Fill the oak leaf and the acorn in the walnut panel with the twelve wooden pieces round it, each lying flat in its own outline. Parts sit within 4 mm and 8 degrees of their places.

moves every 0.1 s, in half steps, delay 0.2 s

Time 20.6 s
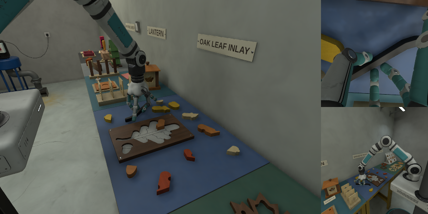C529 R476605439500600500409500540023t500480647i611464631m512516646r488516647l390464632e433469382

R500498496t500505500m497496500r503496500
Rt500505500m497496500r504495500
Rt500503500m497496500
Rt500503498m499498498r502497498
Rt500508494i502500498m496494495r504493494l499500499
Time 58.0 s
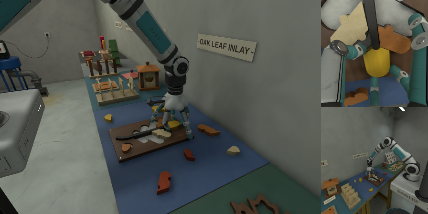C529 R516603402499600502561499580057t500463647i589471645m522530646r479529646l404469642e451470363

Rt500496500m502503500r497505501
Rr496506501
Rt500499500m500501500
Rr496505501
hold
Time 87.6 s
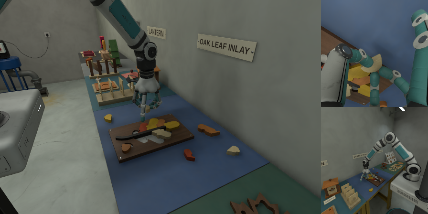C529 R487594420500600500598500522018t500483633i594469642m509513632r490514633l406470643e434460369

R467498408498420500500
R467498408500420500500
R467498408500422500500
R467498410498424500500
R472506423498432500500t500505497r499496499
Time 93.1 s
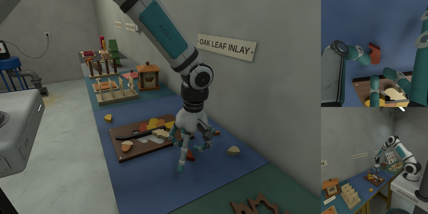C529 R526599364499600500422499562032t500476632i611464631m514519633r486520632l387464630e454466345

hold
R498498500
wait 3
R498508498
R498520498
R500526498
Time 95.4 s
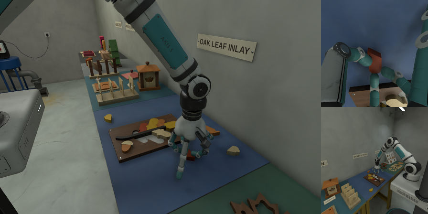C529 R526606364500600500422500562024t500480633i610464631m512516633r488516633l388464630e458469346

Ri494502504l506502505
Ri494502504l506502504
Ri494502504l506502504
Ri493502504r502498498l504501502
R500492498l505501503
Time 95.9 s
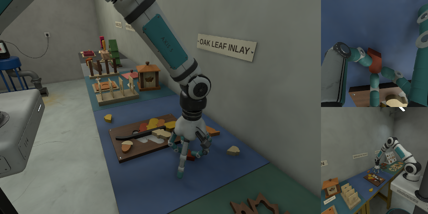C529 R526606364500600500422500562024t500480633i601467639m512516633r488516633l399467639e458469346

R500482498i496501502l505502503
R498472498
R498466498500502500500
R496462500500508500500
R494464504500516500500
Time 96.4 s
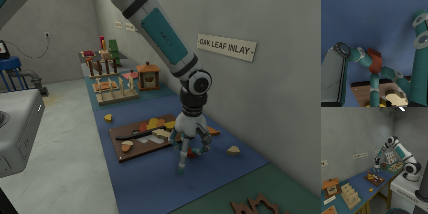C529 R526603364500600500422500562024t500480633i595469642m512516633r488517633l406469643e456468346

R491474511500528500500
R489482517500542500500
R487488523500556500500
R483490527500568500500
R481494529500574500500
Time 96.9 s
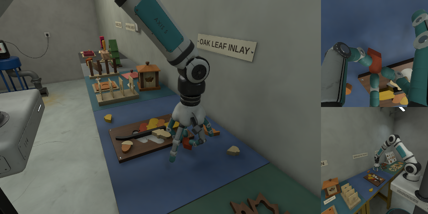C529 R524595366500600500437500578024t500480633i594469642m512516633r488517633l406470643e452464346

R481496529500574500500
R481498529500574502500
R481498529502574502500m497498498
R483498527502574500500
R483496529500574500500
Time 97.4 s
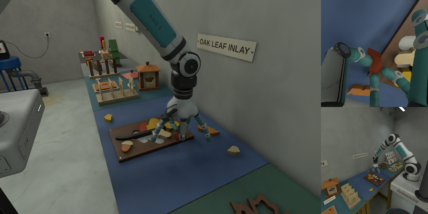C529 R520594374500600500500500600024t500480633i594469642m512516633r488517633l406470643e449462350

R481496529500574500500
R481498529500574500500
R481498527500574500500
R481498527500574500500
R481498527502574500500
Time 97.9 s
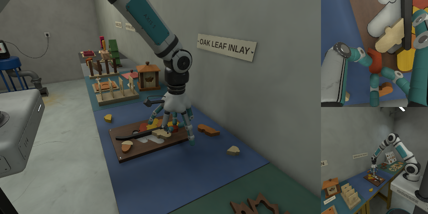C529 R515594383500600500565500576024t500480633i594469642m512516633r488517633l406470643e447461353

R483500527502572500500
R485506523500562500500
R489512519500550500500
R491514513502534500500
R494514506502522500500
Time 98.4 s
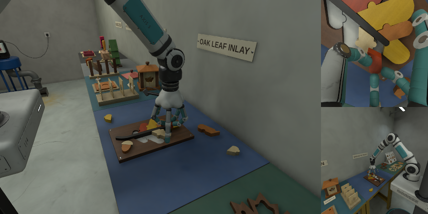C529 R510595391500600500599500515024t500480633i594469642m512516633r488517633l406470643e445461357

R496510500
R498506498500502500500
hold
R500500498500500500500
hold
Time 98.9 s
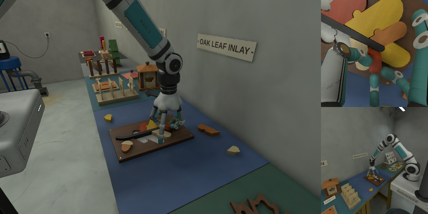C529 R509598393500600500600500501024t500480633i594469642m512516633r488517633l406470643e446463358

hold
R500500496498498500500
R498504496496498502500
R498510498
R500512498
R500512498500502500500
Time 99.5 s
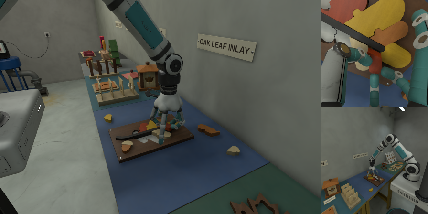C529 R509599393499600499600501502024t500480633i594469642m512516633r488517633l406470643e447464359

R498510498500504500500
R498506498
R500504498
R500504498
R500502496t500503498m498499499r502499499
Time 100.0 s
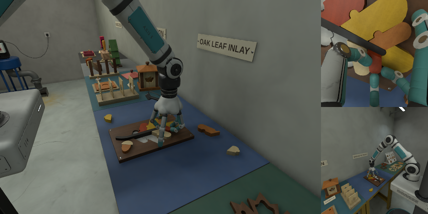C529 R509602393499600498600501500024t500480633i594469642m512516633r488517633l406470643e448466360

Rt500501500m499500500r501500500
Rt500499500m500501500r500501500
hold
Rt500498500m501501500r499501500
Rt500498500i508498495m502502500r498501500l492497495
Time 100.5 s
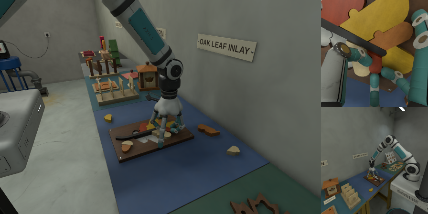C529 R509603393499600498600501500025t500480633i594469642m512517633r488517633l406470643e449466360

Rt500498500i513496492l487496492
Ri515495490r499501500l487496491
Ri510497492l489496491
Ri506498495l495498496
Ri503499497
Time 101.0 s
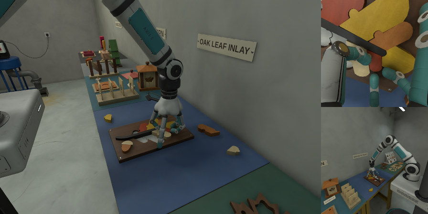C529 R509603393499600498600501500030t500477633i606466635m513519633r486518633l395466636e449466360

hold
Ri503499497l496499496
Ri503499497
R498490498l497499497
R500482498500498500500
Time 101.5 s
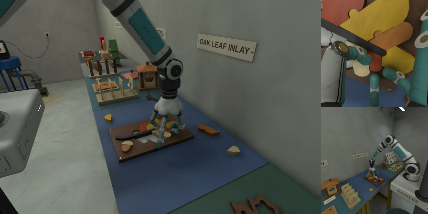C529 R509603393499600498600501500030t500477633i610464632m513519633r486519633l390464632e449466360

R510476493500492500500i503499497
R523474487500484500500t500498500m501501500r499501500
R545478478502474500500r499502500
R562486469502462500500
R586492457502446500500m501501500
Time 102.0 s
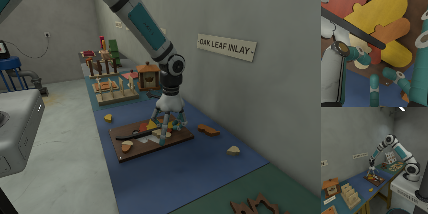C529 R511599392499600498600501504030t500477633i611464631m513519633r486519633l387463629e448465359

R604494451500436500500
R611496448500432500500
R611496448502430500500
R611496446502428498500
R607498448502430498500
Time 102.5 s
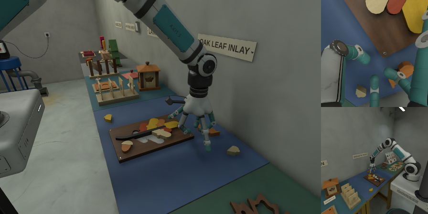C529 R533597382499600499587501549034t500475633i611464631m515520633r485520633l387463629e459474354

R590502457502442498500
R570504466500454498500
R549508477500468498500
R529510486500480498500
R514506493500490498500
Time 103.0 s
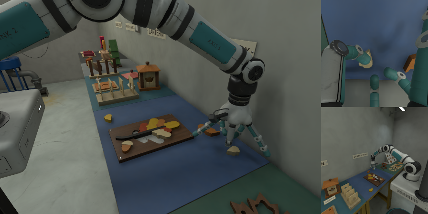C529 R563597369499600500540500592034t500475633i611464631m515520633r485520633l387463629e473492348

hold
R498498498
R498498498
R498500498
R498508500
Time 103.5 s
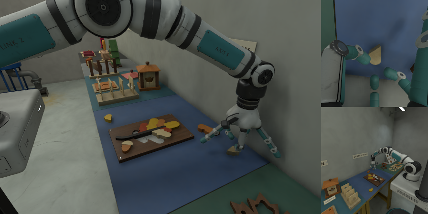C529 R568599367500600500531500595034t500475633i611464631m515520633r485521633l387463629e475497347

R498518500
R500524500
R500526498
R498522498
R496514498
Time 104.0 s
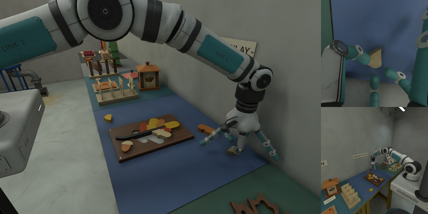C529 R568602367500600500531500595034t500475633i611464631m515520633r485521633l387463629e476499348

hold
hold
hold
Rt500504500i502499498m498497500r502497500
Rt500505500m497496500r503495500
Rt500505500m497496500
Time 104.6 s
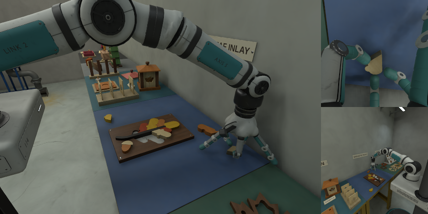C529 R567606367500600500531500595034t500475633i611464631m515520633r485520633l387463629e476501348

Rt500505500i501500499m497496500r503495500
Rt500500499m499499499r501499499
Rt500503497i499500501m498498497r502497497l502501502
Rt500504496i496501503m498497496r503496496l506502505
Rt500504497i494502505m498497497
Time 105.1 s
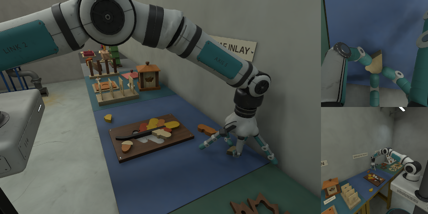C529 R567606367500600500531500595027t500479634i612464630m513517634r487517634l387463629e476501348

Ri494502505l506502505
Ri494502505l506502505
Ri494502505l506502505
Ri494502504l506502504
Ri497501502l506502504
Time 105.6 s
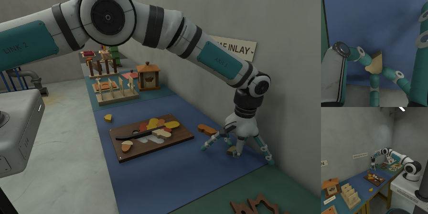C529 R567606367500600500531500595027t500479633i604466636m513517633r487518633l395466636e476501348

R500494500l506502504
R500488500i498501501m497497498l506502504
R498478498
R496468498i497501502
R492462500i497501502l501500500
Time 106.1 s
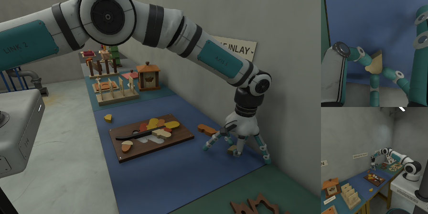C529 R568605367500600500531500595027t500479633i600467640m513517633r487518633l403469641e476501348

R480462505500496500500
R460466510500492500500
R439476515500486500500l501500500
R415484522500480500500
R393490530500476500500
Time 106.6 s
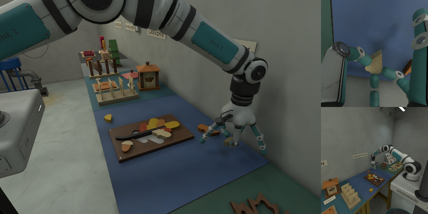C529 R562596369500600500527500596027t500479633i596469642m513517633r487518633l406469643e472491348

R380492532500474500500
R374494533500472502500
R372496533500472502500
R374498533500472502500
R374498533500472502500
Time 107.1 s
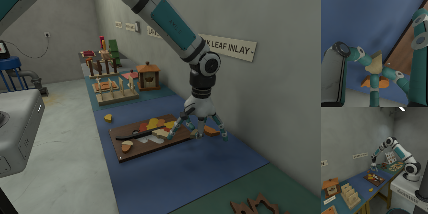C529 R531594377501600500503500600027t500479633i596469642m513517633r487517633l407470643e457470351

R374498533500472502500
R376498533500472502500
R376498533500472502500
R387502528502474502500
R407510523502478502500
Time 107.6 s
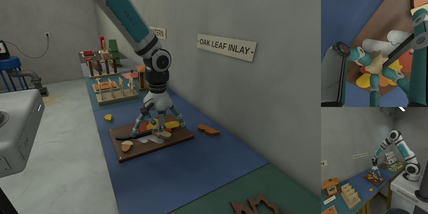C529 R500594386501600500479500598027t500479633i596469642m513517633r487517633l407470643e439456354

R431514516500484502500
R454514510500490502500
R476512505
R490510501500498500500
R498504498
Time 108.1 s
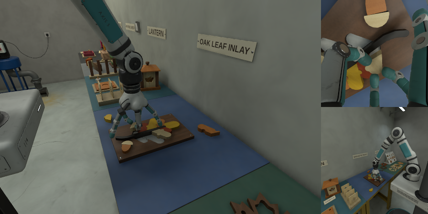C529 R477597392500600500461500592027t500479633i596469642m513517633r487517633l407470643e429452356

hold
hold
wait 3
R500498496
hold
hold
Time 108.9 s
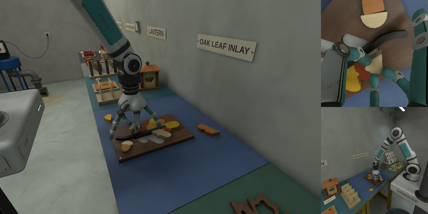C529 R476598392500600500460500592027t500479633i596469642m513517633r487517633l407470643e429452357

hold
R500502498r502497498l499500500
R500506498t500503498i501500499m498498498l498499499
R498510496l497499499
R498512496i502499498l497499498
R502510496500494500500i503499498m498498499l496499498
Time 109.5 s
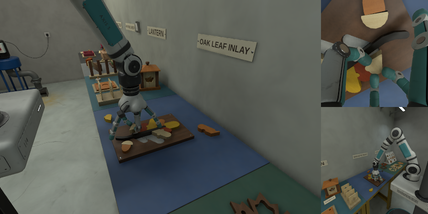C529 R476599392500600500460500592027t500479633i596469642m513517633r487517633l406469643e430453357

R506506498502490500500r501497498l497499498
R504502498i503499498l497499498
R500502498500498500500
R500504498l498500499
R500504498i501500499r502498498
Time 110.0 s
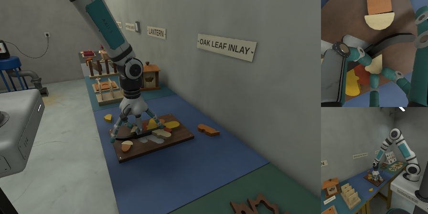C529 R477602392500600501457499590027t500479633i599468640m512517633r487517633l402468640e432454358

R498504498500502500500l499500499
R498504498500504500500t500502499m499499499r501498499
Rt500501500m500499500r500499500
Rt500499500m500501500r499500500l501500501
Rr499501500
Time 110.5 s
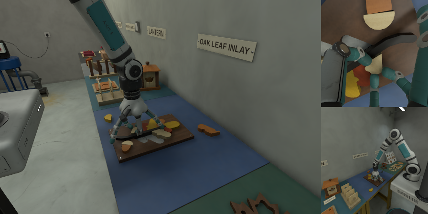C529 R477603392501600500458500591027t500479633i600468639m513517633r487518633l398468638e433454359

Rt500498500m501501500
Rm501502500r499502500
hold
Rt500499500l502500501
hold
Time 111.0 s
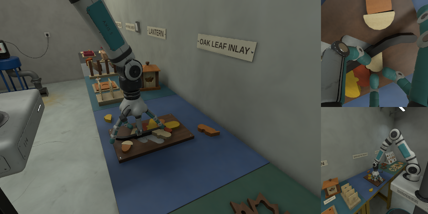C529 R477603392501600500458500591030t500477633i600468639m513518633r486518633l398468638e433454359

hold
R498492496
R500484496l502500502
R510476497500506502500l501499501
R526474499500512500500t500499500i506498496m501501500r499501500l494498496
R546478502500522500500t500495500i509497494m503504500r498504500l491497493
R568486502500530500500i510497493r497504500l491497492
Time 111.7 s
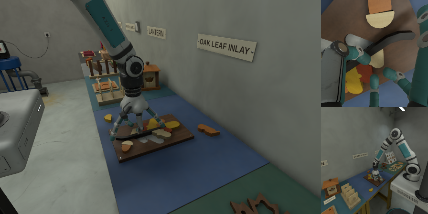C529 R479599392500600500460500592032t500476633i600468638m514520633r485519633l400467639e431453358

R592492503500540500500i507497494l493498494
R610494504502550500500l495499496
R618494506502554500500i502499498m501501499
R618496506500554500500
R618498506500554498500i501500499
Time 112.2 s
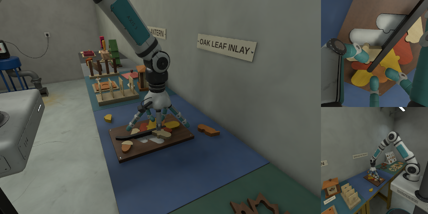C529 R502597394500600501496499600042t500471633i611464630m516523633r483523633l388464630e440459358

R618498504500554498500
R618496504500554498500l500500499
R616498506502552498500
R598500505502544498500
R578504502500536498500l496499496
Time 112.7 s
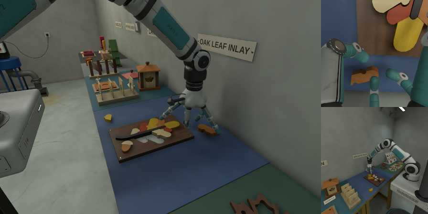C529 R535596396500600500546500589042t500471633i612463629m517524632r482523633l388464630e457474360

R552508501500524498500l496499496
R532510500502514498500
R514506499502506498500l496498496
hold
R500498498500500500500
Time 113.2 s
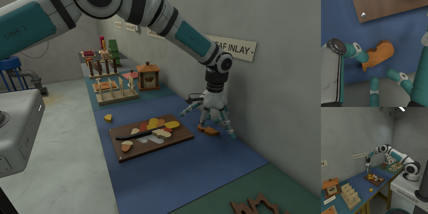C529 R552599397500600500567499574042t500471633i612463629m517524632r482523633l390465632e467490361

Rl499500499
hold
hold
R498506498l498499498
R498518500
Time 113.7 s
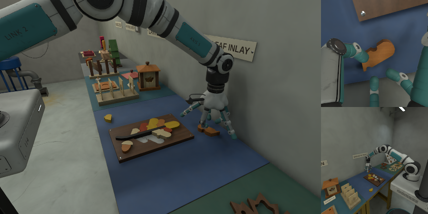C529 R552599397500600500567500574042t500471633i612463629m517524632r482523633l388464630e468491361

R498526500l498499498
R498526498
R500520498
R500512498
R498506496
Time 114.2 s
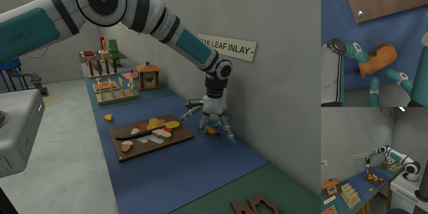C529 R552605397500600500567500574042t500471633i612463629m517524632r482523633l387463629e469493362

hold
R498498498
Rt500503499m499499500r502498499
Rt500506499m498496500r504496499
Rt500506500
Rt500505500m498496500r503496500
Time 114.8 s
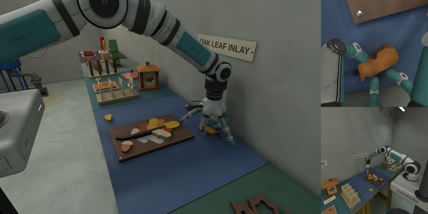C529 R552606397500600500567500574042t500471633i612463629m517524632r483523633l387463629e469494362

Rt500501499m499499499r500498499
Rt500503497i496501504m498497497r501496497l503501503
Ri494502505m499497497l506502506
Rt500505497i494502505m498496498r502495497l508503507
Ri494502505l507502506
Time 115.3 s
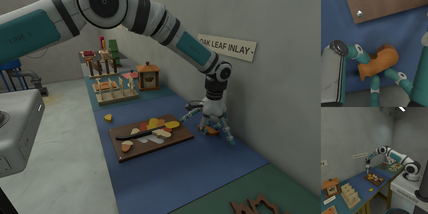C529 R552606397500600500567500574037t500474633i612463629m515522633r485522634l387463629e469494362

Ri494502505m499496499l506502504
Ri494502504r501495498l505502504
Ri494502504
R500490498i494502504l505502503
R500482498i494502504l502501501
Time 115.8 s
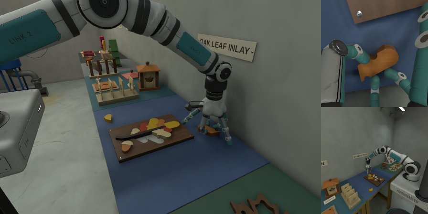C529 R552606397500600500567500574037t500474633i603466637m515522633r485522633l397467638e469494362

R498472498i494502504
R496466496500502500500l503501502
R494460496500508498500
R488462495500518500500
R478472493500532500500
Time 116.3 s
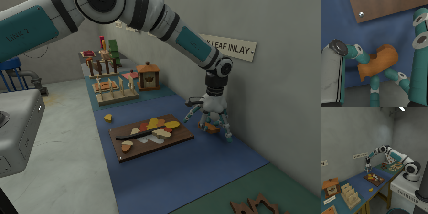C529 R552601397500600500568500573037t500474633i596469642m515522633r485522633l401468640e468491361

R470482492500546500500
R457486488500562500500
R447490487500574500500
R445494485500580500500
R445496485500580502500
